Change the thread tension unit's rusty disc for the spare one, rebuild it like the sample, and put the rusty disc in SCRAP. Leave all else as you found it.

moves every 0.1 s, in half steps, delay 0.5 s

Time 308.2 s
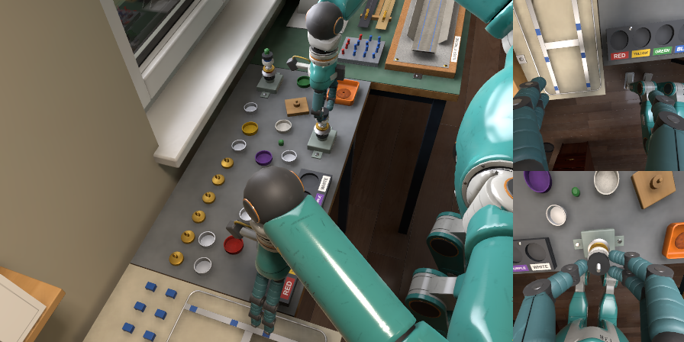C551 R520683441500600500537500593025t500478645i512521646m488520647e572616494 L495668324499600500549501587126t500575645i512426647m488426647e543630271

R502500500500390500500e497516505
R502500500500390500500
R502500500500390500500
R500502502500390500500
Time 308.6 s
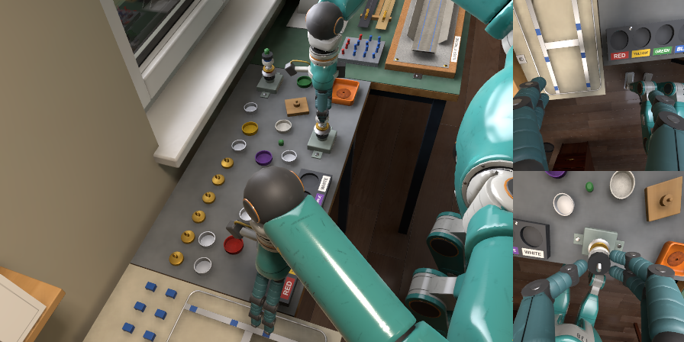C551 R520683441500600500504500600027t500477645i512522646m488521647e572618494 L495668324499600500549501587126t500575645i512426647m488426647e543630271

R500500500500392500500e497514504
R500500500500392500500
R500500500500390500500
R500500502500392500500e496514501
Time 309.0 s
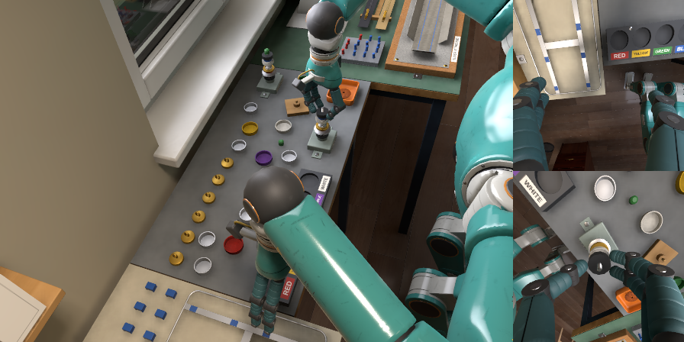C551 R520683441500600500429500570027t500477645i512522646m488522647e571622496 L495668324499600500549501587126t500575645i512426647m488426647e543630271

R500500502500392502500
R500500502500390500500
R498500502502392500500e498512502
R498500500500392500500
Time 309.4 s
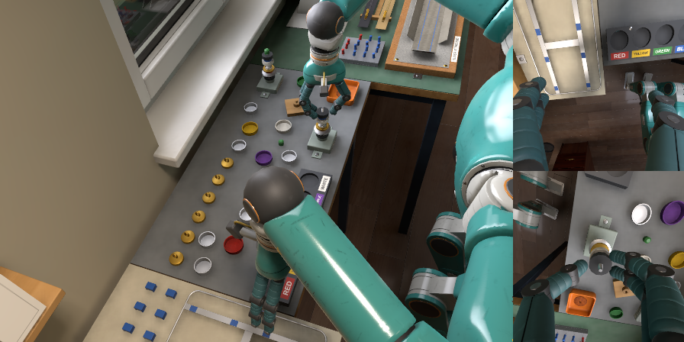C551 R521683441500600500400500505027t500477645i512522646m488522647e570626497 L495668325499600500549501587126t500575645i512426647m488426647e543630271

R498500500500390500500
R498500500500392500500e496512499
R498500498500392500500
R500500498502392500500e496506497
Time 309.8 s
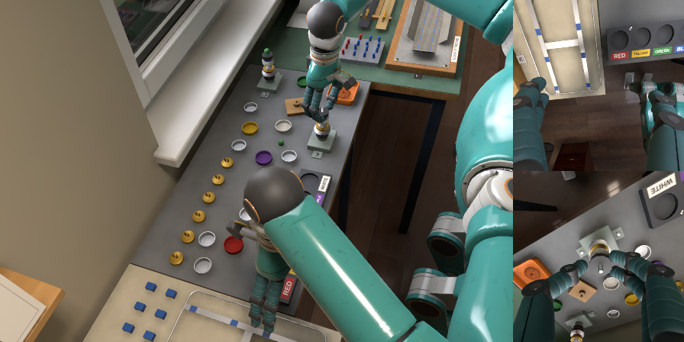C551 R521683442500600500437500422027t500477645i512522646m488522647e569630498 L495668324499600500549501587126t500575645i512426647m488426647e543630271

R500502500500392500500
R498500500500390500500
R498500500500390500500e496510499
R500500498500392500500
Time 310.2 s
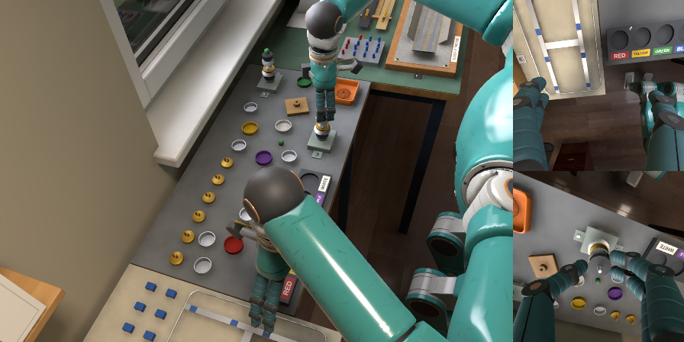C551 R520683442500600500515500401027t500477645i512522646m488522647e568633498 L495668325499600500549501587126t500575645i512426647m488426647e543630271

R500500498500392502500
R500500498500390502500e498508500
R500500498500392500500
R500500498502400500500t500503501i500496500m500495500
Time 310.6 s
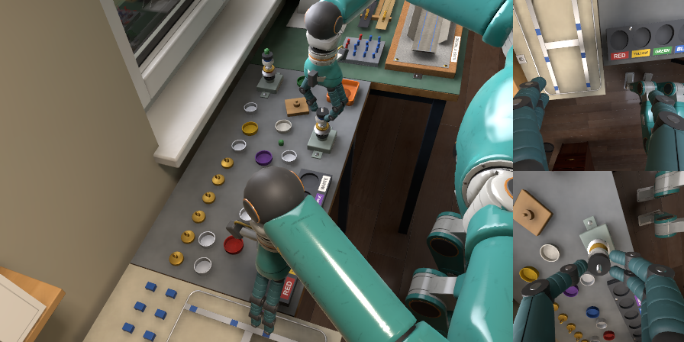C551 R520683442500600500577500436027t500477645i512522646m488522647e567636497 L495668324499600500549501587126t500575645i512426647m488426647e543630271

R500500500500436500500t500504501i500495500
R500500500500476500500t500504500m500495500
R500500500500496500500t500500499i500495500m500499500
Rt500505498i500498499m500497499
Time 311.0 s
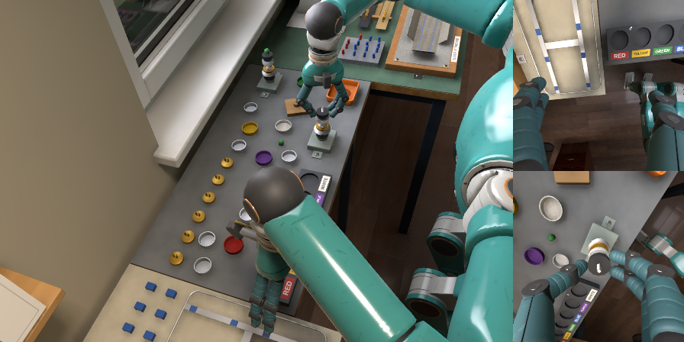C551 R520683441500600500599500513027t500477645i512522646m488522647e567638497 L495668324499600500549501587126t500575645i512426647m488426647e543630271

Rt500511496i500494497m500492497
Rt500516494i500490496m500488496
R500500500500508500500t500516494i500489496
R500500500500546500500m500488496e502488500
